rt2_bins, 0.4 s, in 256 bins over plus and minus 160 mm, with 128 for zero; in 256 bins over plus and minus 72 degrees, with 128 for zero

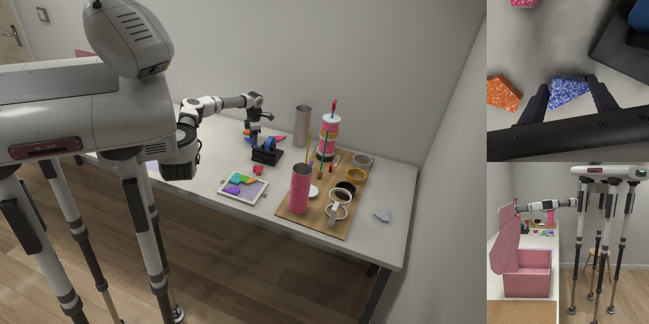R 651 509 25, -1 -1 -100, -9 -100 1, 58. Base. Camera 195 -863 1003, 22 76 -61, 96 -28 0

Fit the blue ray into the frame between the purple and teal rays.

0 91 109 155 137 119 144 131 128 128 128
